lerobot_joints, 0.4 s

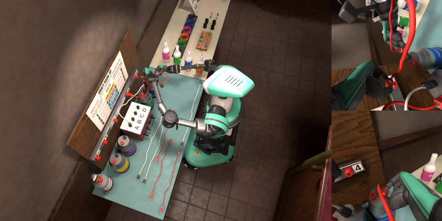R joints 40 42 -34 114 16 -76 104, 598 -185 294, 52 45 -72, 67 -74 2, 5, tips 14 33 124, 16 61 125, 6 45 63, -10 43 56, -22 42 51. L joints 106 16 -96 73 86 -37 -39, 653 -80 386, 69 4 -72, -5 100 1, 7, tips 15 -30 124, 16 -58 125, 6 -45 63, -10 -43 56, -22 -42 51. Torso joints 293. Base. Camera 100 830 1857, 18 -41 -89, -95 -32 -4
{"right_j1.pos": 39.9, "right_j2.pos": 41.8, "right_j3.pos": -33.9, "right_j4.pos": 113.9, "right_j5.pos": 16.5, "right_j6.pos": -76.3, "right_j7.pos": 104.2, "right_grip.pos": 5, "right_thumb_x.pos": 14.4, "right_thumb_y.pos": 32.5, "right_thumb_z.pos": 123.8, "right_index_x.pos": 15.5, "right_index_y.pos": 60.6, "right_index_z.pos": 125.1, "right_middle_x.pos": 6.4, "right_middle_y.pos": 44.8, "right_middle_z.pos": 63.2, "right_ring_x.pos": -10.1, "right_ring_y.pos": 42.6, "right_ring_z.pos": 55.9, "right_little_x.pos": -22.1, "right_little_y.pos": 42.1, "right_little_z.pos": 50.8, "left_j1.pos": 106.2, "left_j2.pos": 16.1, "left_j3.pos": -96.3, "left_j4.pos": 72.7, "left_j5.pos": 86.3, "left_j6.pos": -37.5, "left_j7.pos": -39.2, "left_grip.pos": 7, "left_thumb_x.pos": 15.4, "left_thumb_y.pos": -29.8, "left_thumb_z.pos": 123.9, "left_index_x.pos": 15.9, "left_index_y.pos": -57.9, "left_index_z.pos": 125.0, "left_middle_x.pos": 6.1, "left_middle_y.pos": -45.4, "left_middle_z.pos": 62.7, "left_ring_x.pos": -10.0, "left_ring_y.pos": -43.4, "left_ring_z.pos": 55.8, "left_little_x.pos": -21.7, "left_little_y.pos": -41.5, "left_little_z.pos": 51.3, "t1.pos": 293.1, "forward.pos": 0.0, "left.pos": 0.0, "turn_left.pos": 0.0}

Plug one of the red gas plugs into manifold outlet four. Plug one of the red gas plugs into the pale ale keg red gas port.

{"right_j1.pos": 41.6, "right_j2.pos": 38.3, "right_j3.pos": -35.8, "right_j4.pos": 109.4, "right_j5.pos": 13.4, "right_j6.pos": -74.3, "right_j7.pos": 107.2, "right_grip.pos": 0, "right_thumb_x.pos": 19.9, "right_thumb_y.pos": 67.2, "right_thumb_z.pos": 106.8, "right_index_x.pos": 22.1, "right_index_y.pos": 26.4, "right_index_z.pos": 106.2, "right_middle_x.pos": 6.3, "right_middle_y.pos": 44.2, "right_middle_z.pos": 63.8, "right_ring_x.pos": -10.3, "right_ring_y.pos": 42.8, "right_ring_z.pos": 55.8, "right_little_x.pos": -21.7, "right_little_y.pos": 42.1, "right_little_z.pos": 50.6, "left_j1.pos": 102.5, "left_j2.pos": 10.5, "left_j3.pos": -93.2, "left_j4.pos": 62.2, "left_j5.pos": 91.8, "left_j6.pos": -37.8, "left_j7.pos": -50.6, "left_grip.pos": 0, "left_thumb_x.pos": 20.7, "left_thumb_y.pos": -65.4, "left_thumb_z.pos": 107.8, "left_index_x.pos": 23.3, "left_index_y.pos": -24.8, "left_index_z.pos": 107.0, "left_middle_x.pos": 6.1, "left_middle_y.pos": -44.8, "left_middle_z.pos": 62.9, "left_ring_x.pos": -10.4, "left_ring_y.pos": -42.9, "left_ring_z.pos": 55.9, "left_little_x.pos": -21.1, "left_little_y.pos": -41.1, "left_little_z.pos": 51.8, "t1.pos": 293.9, "forward.pos": -0.1, "left.pos": -0.1, "turn_left.pos": 0.0}
